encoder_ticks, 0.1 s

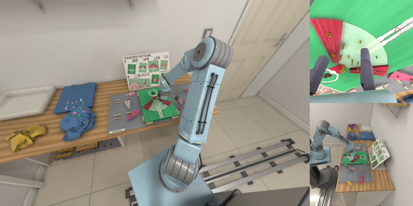R joints 54 34 38 119 -43 45 -53, 455 -177 82, 0 3 -100, -73 68 2, 59. Torso joints 457. Base. Camera 10 146 665, 59 -33 -73, -49 -87 0
2662,2437,2486,3398,1557,2556,1442,59,457,0,0,2048

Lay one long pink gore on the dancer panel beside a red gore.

2643,2462,2556,3399,1514,2588,1327,59,458,0,0,2048
